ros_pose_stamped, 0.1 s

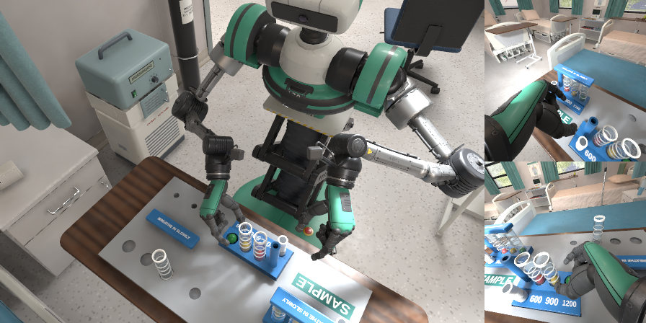R 564 63 946, 13 71 -69, 98 -19 -2, 29, tips 15 17 124, 15 76 126, 6 44 68, -10 41 60, -22 40 54. L 533 239 1036, 48 -34 -81, -59 -81 0, 36, tips 15 -11 124, 15 -82 126, 7 -43 74, -10 -40 66, -22 -39 60. Base. Camera 905 310 1742, -53 -34 -78, -54 84 0
right_pose: {position: {x: 0.5644, y: 0.0635, z: 0.9461}, orientation: {x: -0.712, y: -0.582, z: -0.297, w: 0.255}}
right_gripper: {position: 0.0285}
right_thumb: {thumb_x: 0.0151, thumb_y: 0.0166, thumb_z: 0.1242}
right_index: {index_x: 0.0149, index_y: 0.0757, index_z: 0.1256}
right_middle: {middle_x: 0.0064, middle_y: 0.0444, middle_z: 0.0681}
right_ring: {ring_x: -0.0101, ring_y: 0.0415, ring_z: 0.0601}
right_little: {little_x: -0.0219, little_y: 0.0398, little_z: 0.0541}
left_pose: {position: {x: 0.5327, y: 0.2386, z: 1.0356}, orientation: {x: 0.904, y: -0.295, z: 0.294, w: 0.094}}
left_gripper: {position: 0.0362}
left_thumb: {thumb_x: 0.0149, thumb_y: -0.0113, thumb_z: 0.1245}
left_index: {index_x: 0.0151, index_y: -0.0819, index_z: 0.1257}
left_middle: {middle_x: 0.0066, middle_y: -0.0432, middle_z: 0.0743}
left_ring: {ring_x: -0.0098, ring_y: -0.0400, ring_z: 0.0661}
left_little: {little_x: -0.0216, little_y: -0.0394, little_z: 0.0595}
base: {forward: 0.0000, left: 0.0000, turn_left: 0.000}

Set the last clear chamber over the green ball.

right_pose: {position: {x: 0.5868, y: 0.0267, z: 0.9527}, orientation: {x: -0.712, y: -0.583, z: -0.297, w: 0.256}}
right_gripper: {position: 0.0279}
right_thumb: {thumb_x: 0.0152, thumb_y: 0.0172, thumb_z: 0.1243}
right_index: {index_x: 0.0149, index_y: 0.0768, index_z: 0.1256}
right_middle: {middle_x: 0.0064, middle_y: 0.0434, middle_z: 0.0731}
right_ring: {ring_x: -0.0101, ring_y: 0.0415, ring_z: 0.0641}
right_little: {little_x: -0.0209, little_y: 0.0398, little_z: 0.0571}
left_pose: {position: {x: 0.5329, y: 0.2385, z: 1.0355}, orientation: {x: 0.905, y: -0.295, z: 0.294, w: 0.094}}
left_gripper: {position: 0.0364}
left_thumb: {thumb_x: 0.0155, thumb_y: -0.0115, thumb_z: 0.1245}
left_index: {index_x: 0.0151, index_y: -0.0817, index_z: 0.1257}
left_middle: {middle_x: 0.0066, middle_y: -0.0432, middle_z: 0.0745}
left_ring: {ring_x: -0.0099, ring_y: -0.0402, ring_z: 0.0655}
left_little: {little_x: -0.0215, little_y: -0.0389, little_z: 0.0597}
